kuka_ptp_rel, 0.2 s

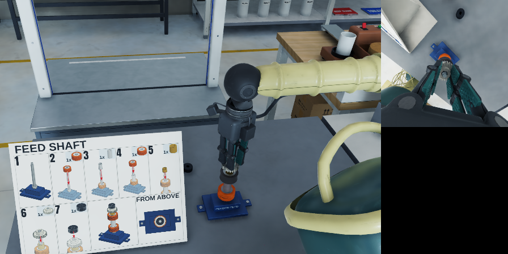R joints 145 59 58 127 -59 -88 60, 520 -248 197, 0 0 -100, 0 -100 0, 23. Torso joints 494. Base. Camera 42 306 850, 60 -51 -61, -62 -78 4

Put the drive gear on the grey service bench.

PTP_REL {A1 0.59, A2 -0.16, A3 0.19, A4 -0.43, A5 0.69, A6 -0.52, A7 -0.21}
GRIP(14.5)
